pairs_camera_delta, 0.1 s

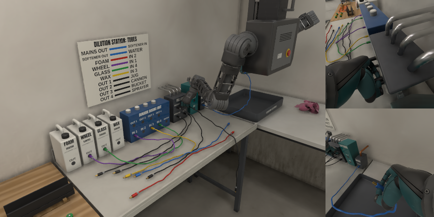R 658 -269 1899, -12 99 -6, -73 -4 68, 1, tips 20 36 106, 18 59 107, 6 46 63, -10 44 56. L 170 -19 1780, 0 62 78, 65 -59 47, 1, tips 14 -36 105, 18 -58 108, 7 -46 63, -11 -44 56. Base. Camera 789, -3 -92 -39

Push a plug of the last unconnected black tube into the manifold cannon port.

R: position x=+0 y=+0 z=+0 grip=-1 thumb thumb_x=+0 thumb_y=+9 thumb_z=-4 index index_x=+2 index_y=-10 index_z=-6 middle middle_x=+0 middle_y=+0 middle_z=+0 ring ring_x=+0 ring_y=+0 ring_z=-1 | L: position x=-9 y=-8 z=+6 rotation rx=+0.6 ry=+0.0 rz=+0.5 grip=-1 thumb thumb_x=+6 thumb_y=-20 thumb_z=-13 index index_x=+4 index_y=+20 index_z=-14 middle middle_x=+0 middle_y=+0 middle_z=+0 ring ring_x=+0 ring_y=+0 ring_z=+0 | base forward=+0 left=+0 turn_left=+0.0
